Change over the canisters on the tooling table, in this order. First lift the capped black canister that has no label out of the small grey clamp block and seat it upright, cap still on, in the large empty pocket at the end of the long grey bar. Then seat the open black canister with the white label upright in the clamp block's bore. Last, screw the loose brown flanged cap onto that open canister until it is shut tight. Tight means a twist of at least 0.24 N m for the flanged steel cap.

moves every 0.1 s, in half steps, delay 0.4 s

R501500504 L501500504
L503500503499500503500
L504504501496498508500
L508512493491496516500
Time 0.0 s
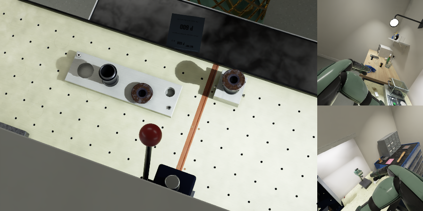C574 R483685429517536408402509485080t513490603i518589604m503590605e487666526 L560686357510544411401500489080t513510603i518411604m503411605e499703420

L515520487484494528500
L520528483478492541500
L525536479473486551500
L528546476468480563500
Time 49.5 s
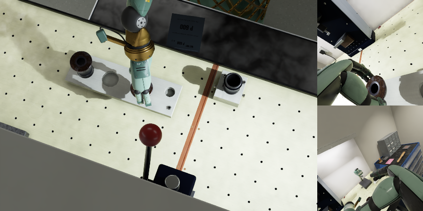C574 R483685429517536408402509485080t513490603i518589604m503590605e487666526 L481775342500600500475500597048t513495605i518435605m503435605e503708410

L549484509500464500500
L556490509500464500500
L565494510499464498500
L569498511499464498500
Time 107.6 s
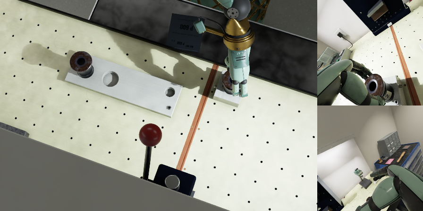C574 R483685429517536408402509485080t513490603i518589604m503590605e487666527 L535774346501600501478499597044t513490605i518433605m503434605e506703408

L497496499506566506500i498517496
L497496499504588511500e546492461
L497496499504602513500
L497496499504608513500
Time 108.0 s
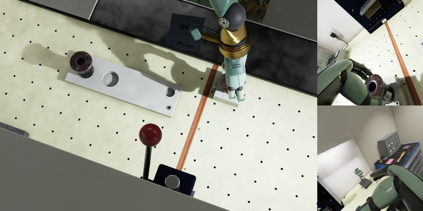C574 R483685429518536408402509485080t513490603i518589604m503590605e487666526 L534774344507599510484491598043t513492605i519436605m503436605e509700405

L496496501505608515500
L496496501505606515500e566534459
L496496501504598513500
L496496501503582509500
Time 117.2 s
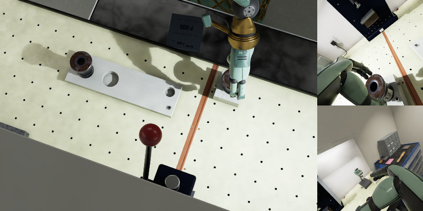C574 R483685429517536408402509485080t513490603i518589604m503590605e487666526 L535774346499600500488500599058t513496604i518425605m503425605e517691402

hold
Le484516503
Le468532511
Le461540515
Le463546515
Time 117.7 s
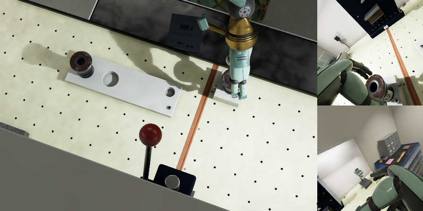C574 R483685429517536408402509485080t513490603i518589604m503590605e487666526 L535774346499600500485500599058t513496604i518425605m503425605e517691403

L503500503e466552513
Le471552514
hold
hold
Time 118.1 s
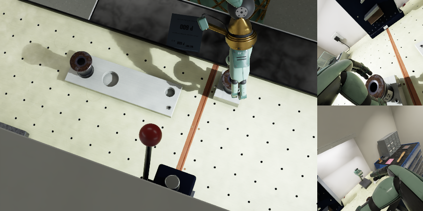C574 R483685429517536408402509485080t513490603i518589604m503590605e487666526 L535774346500600500486500599058t513496604i518425605m503425605e509699406

Lt500498500i500502500m500501500
L501498504t500494500i500506500m500505500
hold
Lt500499500i500506500m500505500
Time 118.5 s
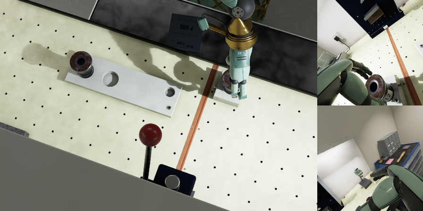C574 R483685429517536408402509485080t513490603i518589604m503590605e487666526 L535774346500600500486500599058t513496604i518425605m503425605e505706408

Lt500501500i500501500m500505500
Lm500505500
Lm500505500
Lt500492500i500504500m500501500
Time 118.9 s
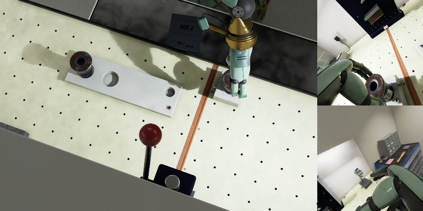C574 R483685429517536408402509485080t513490603i518589604m503590605e487666526 L535774346500600500486500599051t513494604i518430605m503430605e505706408

Lt501480499i500512499m500504499
Lt502469495i499518497m501508498
Lt502469494i499519497m501510498
L497498499507500496500t502469493i499521496m500512497
L492498488517498488500i499522495
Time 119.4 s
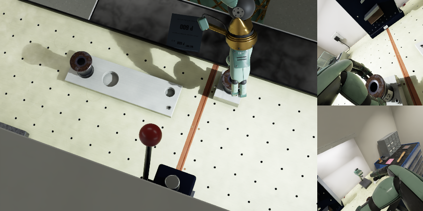C574 R483685429518536408402509485080t513490603i518589604m503590605e487666526 L535774346500600500486500599049t512494604i518432605m503433605e505706408

L490494484515506489500
L494494489509522495500t503470493
L496496495505544503500t504468493i500519496m501509498
L495496497504570507500
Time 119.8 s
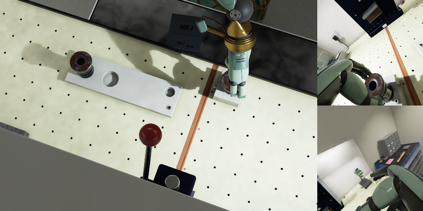C574 R483685429518536408402509485080t513490603i518589604m503590605e487666527 L534775346502600505485496599043t512490604i518434605m503435605e506705407

L495496497506588511500
L496496499504598513500e558502453
L494496500504604513500
L494496502506606513500
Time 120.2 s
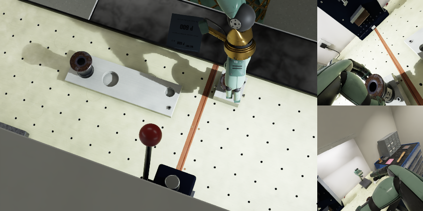C574 R483685429518536408402509485080t513490603i518589604m503590605e487666526 L534775344508599511517487598043t512492605i517436605m503437605e513701401

L494496502506600513500t500467492i500517496m501506498
L497496503504590513500e563540466
L497494503504574511500
L497494503503558508500
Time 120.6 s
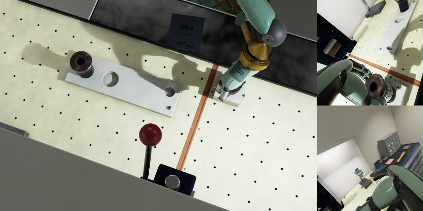C574 R483685429517536408402509485080t513490603i518589604m503590605e487666526 L534775344508599511581487557043t514493605i517436605m503438605e526703391

L497494503500536506500
L497494503499514504500
hold
L497494503499502503500
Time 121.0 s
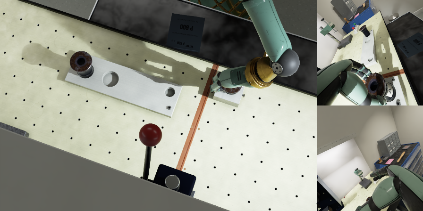C574 R483685429517536408402509485080t513490603i518589604m503590605e487666527 L534775344508599511600492504043t515492604i518435605m504437605e537710385

hold
Lt498470493
L499494509494500506500t499485499i499509499m500504500
L503496516487500511500t500501500i500499500m500499500
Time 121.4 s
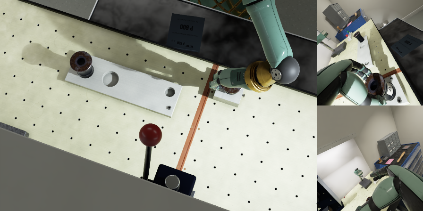C574 R483685429517536408402509485080t513490603i518589604m503590605e487666527 L534775344508599511600493498043t515491604i519435605m504436605e539712384

L506496519485502511500t501502500i500498500m500499500
L506496519486500509500t501502500i500497500m500498500
L504496513491486505500t501502500i500497500m500497500e487492504
L503496508498462501500t500505500i500493500m500491500
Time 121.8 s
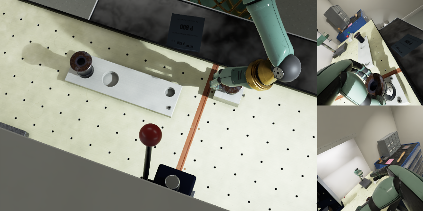C574 R483685428517536408402509485080t513490603i518589604m503590605e487666527 L534775345504600506600496498045t513493605i518434605m503435605e538709385

L501498504500438500500t499503500m500490499
L501498502500420500500t498500500i499496500
L501498502500408500500m500498500e456470527
L501498502500402500500t499498500m500501500
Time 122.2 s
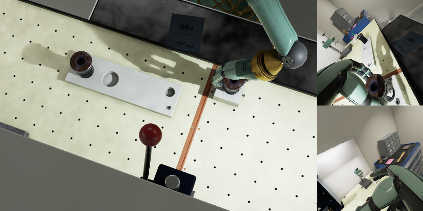C574 R483685429517536408402509485080t513490603i518589604m503590605e487666527 L535774347500600500599500512054t515497604i519429605m503430606e534704387

L501500502500400500500
L503500501500400500500m500501500e446488539
L503498501500406500500
L503498501500414500500
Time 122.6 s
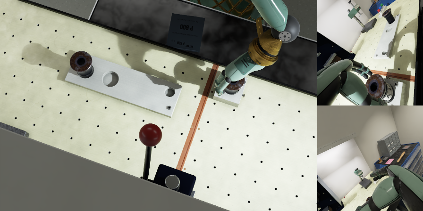C574 R483685429517536408402509485080t513490603i518589604m503590605e487666527 L535774346500600500569500572060t513497604i518425605m503424605e526697393

L503500503500428500500
L503500503499446498500
L503498501499468498500
L501498502500488500500
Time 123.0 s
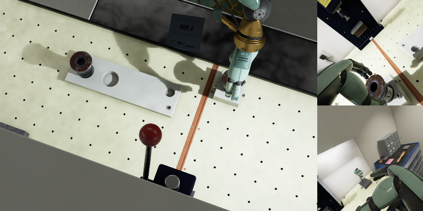C574 R483685429517536408402509485080t513490603i518589604m503590605e487666527 L535774346500600500512500599059t513497604i518425605m503425605e517694400

L501500504
hold
hold
hold
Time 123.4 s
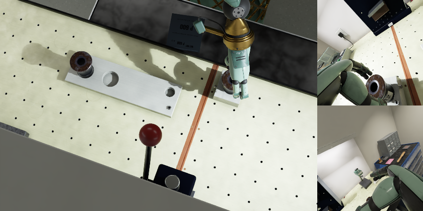C574 R483685429517536408402509485080t513490603i518589604m503590605e487666526 L535774346500600500476500597059t513497604i518425605m503425605e515692404

Le485516505
Le470532510
Le465540514
Le466546513
Le469552515
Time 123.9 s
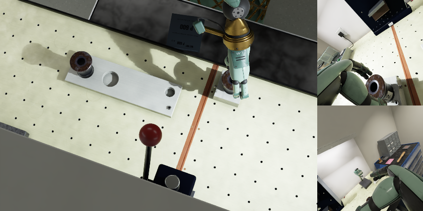C574 R483685429517536408402509485080t513490603i518589604m503590605e487666527 L535774346500600500477500597059t513497604i518425605m503425605e513693404

Le479540511
hold
hold
hold
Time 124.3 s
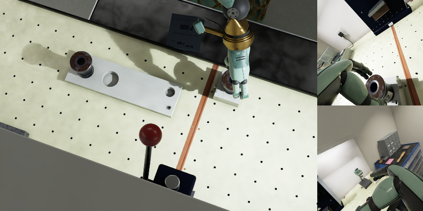C574 R483685429517536408402509485080t513490603i518589604m503590605e487666526 L535774346500600500477500597059t513497604i518425605m503425605e507700407

Lt500495500i500505500m500505500
hold
Lt500499500m500505500
Lt500501500i500505500m500505500
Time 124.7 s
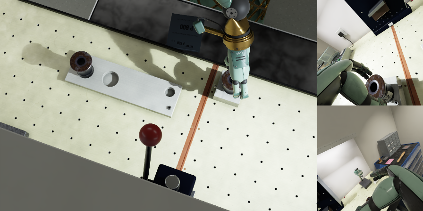C574 R483685429517536408402509485080t513490603i518589604m503590605e487666526 L535774346500600500477500597059t513497604i518425605m503425605e505705409

Li500505500m500505500
Li500505500m500505500
Lt501488500i500505500m500502500
Lt501475497i500511498m500504499
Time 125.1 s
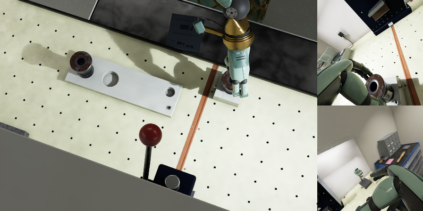C574 R483685429517536408402509485080t513490603i518589604m503590605e487666526 L535774346500600500477500597051t513495604i518431605m503431605e505705409

L502498506t502466494i500517497m500508498
Lt502469494i499518496
L500498500506498498500t503469493i499522495m500513497
L494498489516498492500
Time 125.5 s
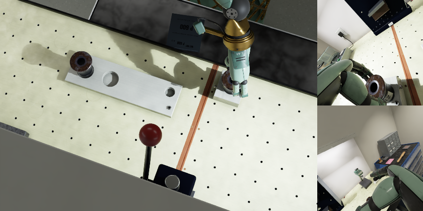C574 R483685428518536408402509485080t513490603i518589604m503590605e487666527 L535774346500600500477500597047t513493605i518433606m503433605e505705409

L492496484516508490500m501512497
L496496489509520495500
L497496497507542502500
L497496499506568506500i499518496m501508498e534486470
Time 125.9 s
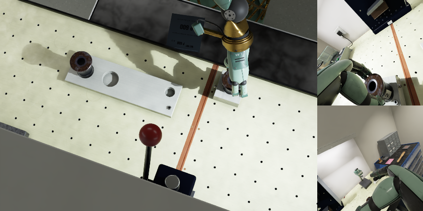C574 R483685429518536408402509485080t513490603i518589604m503590605e487666527 L534775345503600507476494597043t513490605i518434605m503435605e507703407

L497498499506588511500
L496496499504600513500
L496496499505606515500e566510451
L496496501505610515500
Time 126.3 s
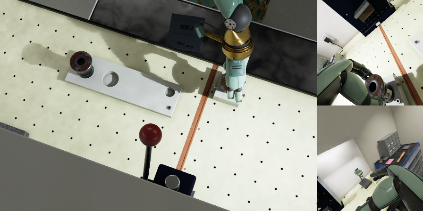C574 R483685429518536408402509485080t513490603i518589604m503590605e487666526 L534775344507599512507487599043t513492605i518436605m503436605e512700402

L496496501504606513500
L496496501504598513500t500467492e563542466
L497496503504584511500
L497496503503564509500
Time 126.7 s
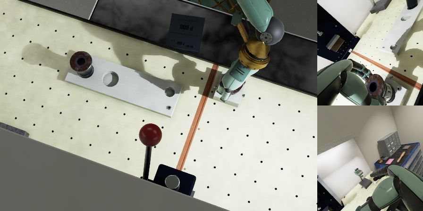C574 R483685429517536408402509485080t513490603i518589604m503590605e487666526 L534775344507599512576487564043t515493605i518436605m503437605e526701391

L499496503501542508500t497467492
L499496503499520504500
hold
hold
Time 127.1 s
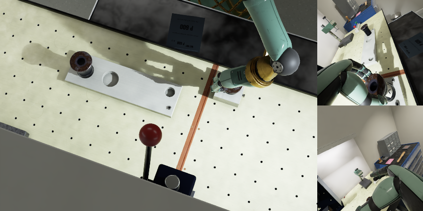C574 R483685429518536408402509485080t513490603i518589604m503590605e487666526 L534775344507599512599492507043t516492605i518436605m504437605e538710385

L496496501
L497496505495502504500t498482498i499511498m500505499
L503496514486502509500t500498500i500501500m500501500
L506496519483500512500t500501500i500499500m500499500
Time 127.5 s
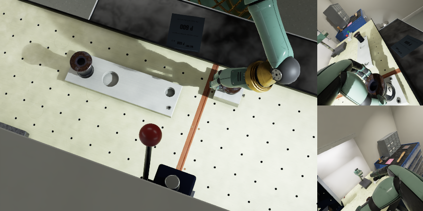C574 R483685429517536408402509485080t513490603i518589604m503590605e487666526 L534775345507599512600493498043t515492604i518435605m504436605e540712384

L506496519486500509500t501502500i500498500m500498500
L505496515491490505500t500502500i500497500m500496500
L503496509496468501500t500505500i500493500m500492500e484486508
L502496506500446500500t498505500i500491500m500490500e474484511
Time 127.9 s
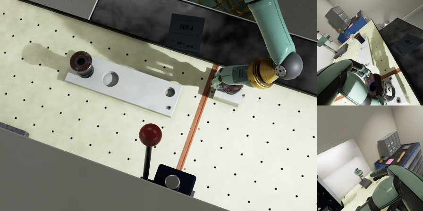C574 R483685428517536408402509485080t513490603i518589604m503590605e487666526 L534775345503600506600497498046t515494605i518434606m503436605e539709385

L501498502500426500500t498501500i500494500m500491500
L500500500500414500500t498498500i500498500m500497500
L500500500500408500500i499501500m500501500e457470529
L501500502500406500500
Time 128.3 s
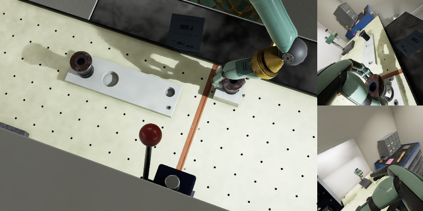C574 R483685429517536408402509485080t513490603i518589604m503590605e487666527 L535774347500600500599500515056t515498605i518428606m503429605e536703387

L501498504500406500500
L503498503499408498500t500499500
L503498501499416498500
L503500501500430500500
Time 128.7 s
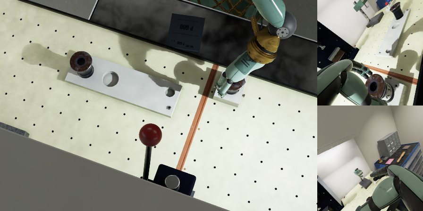C574 R483685429517536408402509485080t513490603i518589604m503590605e487666527 L535775346499600500561500580059t513497605i518425606m503425605e526695394

L503500503500446500500
L503498503500464500500
L503498503500484500500
hold
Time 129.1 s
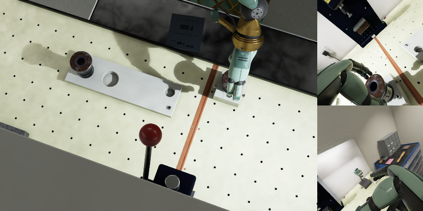C574 R483685429517536408402509485080t513490603i518589604m503590605e487666527 L535774346500600500507500600058t513496605i517425606m503425605e518693400

hold
hold
Le492510501
L501500502e479522505
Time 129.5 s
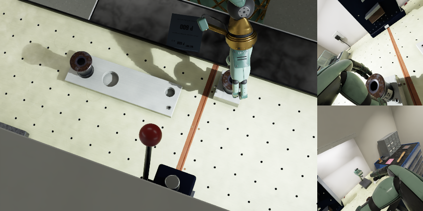C574 R483685429517536408402509485080t513490603i518589604m503590605e487666526 L535774346500600500484500599058t513496605i517425606m503425605e516692403

Le472532510
Le466540513
Le466546513
Le467550515
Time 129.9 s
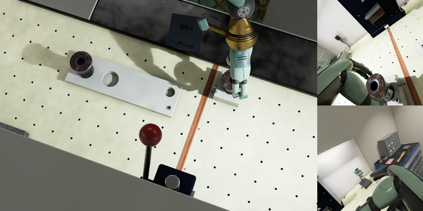C574 R483685429517536408402509485080t513490603i518589604m503590605e487666526 L535774346500600500484500599058t513496605i517425606m503425605e515692403

hold
hold
hold
Lt500495500i500503500m500505500
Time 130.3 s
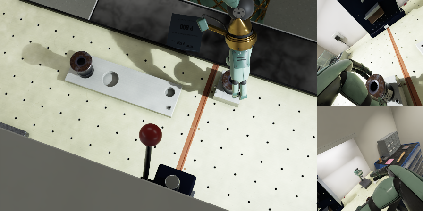C574 R483685429517536408402509485080t513490603i518589604m503590605e487666526 L535774346500600500484500599058t513496605i517425606m503425605e506703407

hold
Lt500495500i500503500m500505500
Lt500501500i500503500m500505500
Li500504500m500505500
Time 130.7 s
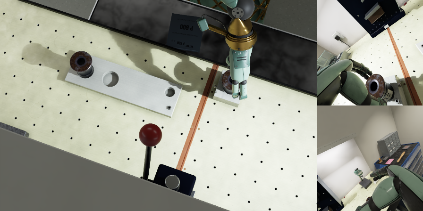C574 R483685429517536408402509485080t513490603i518589604m503590605e487666526 L535774346500600500484500599058t513496605i517425606m503425605e506704407

Lm500501500
Li500504500
Li500505500
Lt500498500i500501500m500501500
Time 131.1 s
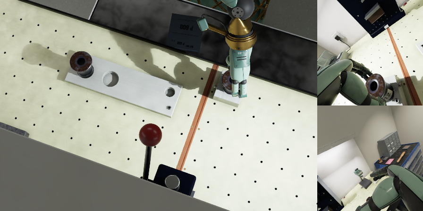C574 R483685429517536408402509485080t513490603i518589604m503590605e487666526 L535774346500600500484500599051t513495605i517430606m503432606e506704407

Lt500486500i500507499m500505499
Lt501474497i500514497m500509498
Lt502469494i500519496m500511497
L499498503501500497500
L494498494512498492500t502469493i499521495m501511497e510486492
